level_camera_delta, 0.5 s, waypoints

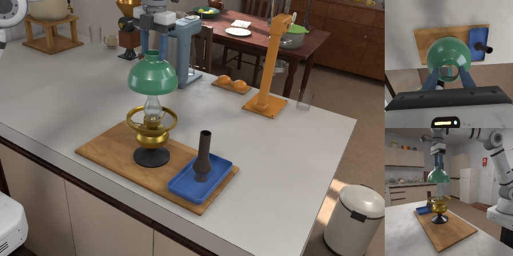R -84 355 950, -1 100 -1, 86 0 -50, 49. Base. Camera 734, 4 53 85, 100 -8 0

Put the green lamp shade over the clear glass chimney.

R501562500500500500492
